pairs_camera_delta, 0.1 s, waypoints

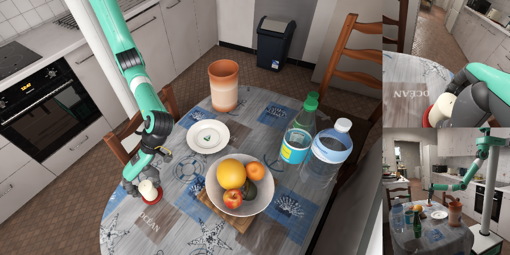R -159 216 758, 20 73 65, -93 35 -12, 44, tips 21 25 153, 30 90 155, 6 87 154. Camera 748, -15 -64 -75

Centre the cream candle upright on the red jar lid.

position x=+1 y=+1 z=+2 rotation rx=-0.1 ry=+0.1 rz=-0.2 grip=+75 thumb thumb_x=+1 thumb_y=-48 thumb_z=-7 index index_x=+0 index_y=+51 index_z=-12 middle middle_x=+0 middle_y=+45 middle_z=-7
